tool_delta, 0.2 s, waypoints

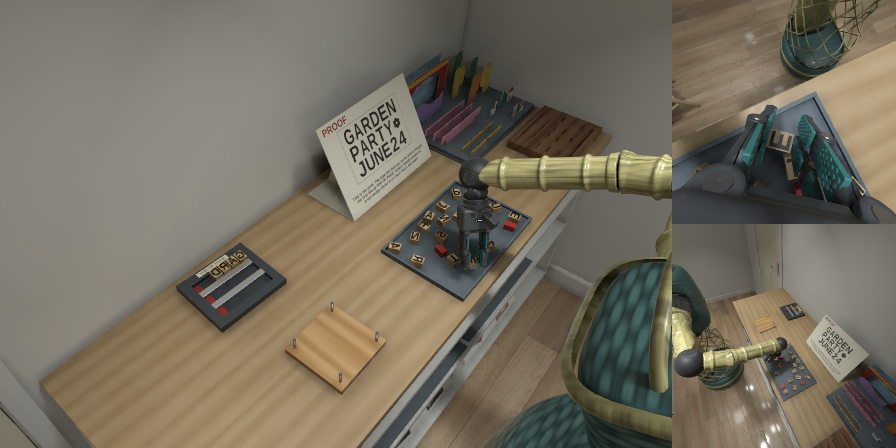R 370 1077 948, 6 91 -42, -99 0 -13, 31. Base. Camera 1149, 0 71 71, 100 -1 0

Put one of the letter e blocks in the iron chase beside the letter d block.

R508516481499500502492 B500500500
